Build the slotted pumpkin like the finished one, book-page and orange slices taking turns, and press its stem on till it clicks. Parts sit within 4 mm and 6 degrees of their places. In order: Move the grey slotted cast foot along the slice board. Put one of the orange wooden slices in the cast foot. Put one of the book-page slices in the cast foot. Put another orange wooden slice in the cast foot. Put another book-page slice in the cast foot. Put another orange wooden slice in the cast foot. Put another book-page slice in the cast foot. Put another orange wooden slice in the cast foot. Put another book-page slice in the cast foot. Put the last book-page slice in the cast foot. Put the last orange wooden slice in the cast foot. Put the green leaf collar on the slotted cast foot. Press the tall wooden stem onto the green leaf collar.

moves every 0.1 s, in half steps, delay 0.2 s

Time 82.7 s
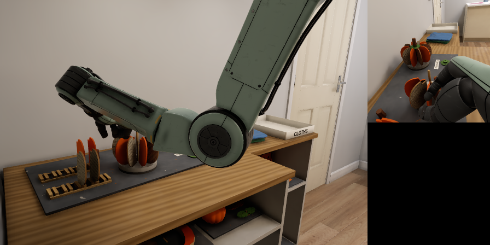C514 R443559441465577553585503553004t520540649i521573650m508552589r487549580e516532358

R479522513499502502500
R490516510499500502500
R496506505
hold
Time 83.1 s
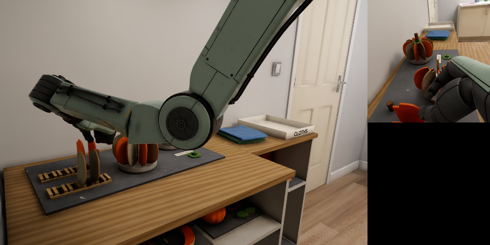C514 R432564443468577555588503548004t520540649i521573650m508552589r487549580e505526362

hold
R499504504
R495510509
R491514514
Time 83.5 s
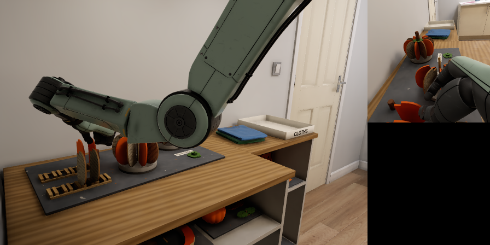C514 R432565444467577555588503548004t520540649i521573650m508552589r487549580e505526362

R491516514t500501500i500498500
R490516512500498500500t500505500i501494500
R491514511
R495512506t500505500i501494500
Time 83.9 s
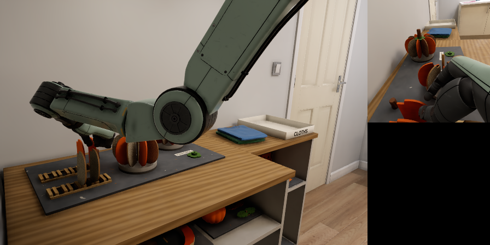C514 R430568446467577555588503548003t520540649i521572650m508552589r487549580e503525363

R496508505t500504500i501494500
Rt500504500
Rt500501500i500497499
R500502500t500504498i500494497m500500499r500500498
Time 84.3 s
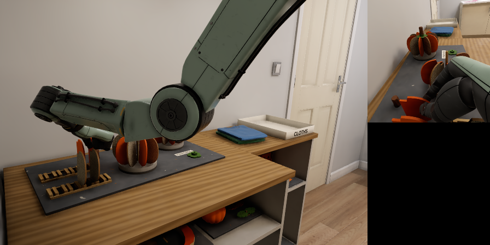C514 R429570448467577555587503549000t520545649i522566651m508552589r487549580e502524365

Rt501505498i501495498m500500496r500500496
R500496500
R500476500i500499499m500500496r500500496
R502452501m500500496r500500497
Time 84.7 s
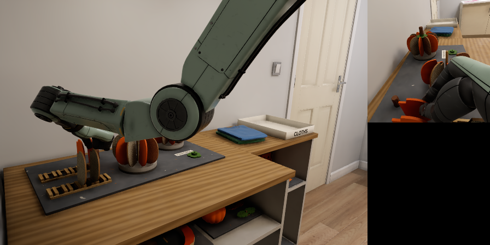C514 R429570448467577555587503549000t519543649i523561650m508552587r487549577e502524365

R509434502500496500500
R522426505497492500500m500500497r500501497
R536426509497486500500
R547428512497480500500
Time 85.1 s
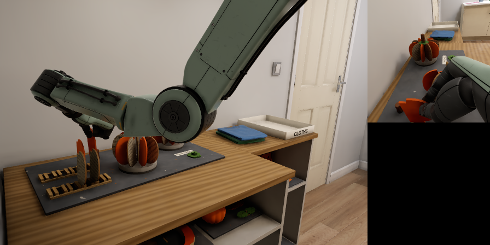C514 R430559448466577553586503551000t520543649i522561650m508552582r487549573e503525364

R557434516497476500500
R565436522498474499500
R574440527500470500500
R581446533503466500500
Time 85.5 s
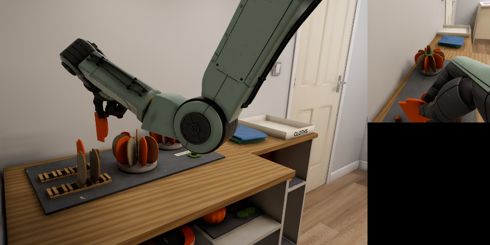C514 R443542451456579544575505566000t520543649i522561650m508552581r487550571e516531364

R586456537503466500500
R588468538503466500500
R586480537506464499500
R580494535506464499500
